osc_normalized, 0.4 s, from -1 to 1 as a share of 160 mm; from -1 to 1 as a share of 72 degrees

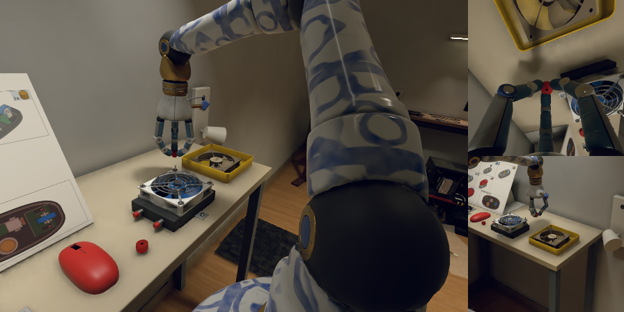R 447 -336 85, 0 -1 -100, -50 87 -1, 14, tips 0 -14 146, 14 8 145, -13 7 145. Base. Camera 132 204 342, 25 -89 -38, -94 -31 11

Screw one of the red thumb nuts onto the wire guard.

[-0.142, 0.246, 0.064, 0.006, 0.003, 0.118, 0.99, 0.000, 0.000, 0.000, 0.000, 0.000, 0.000, 0.000, 0.000, 0.000, 0.000, 0.000, 0.000]
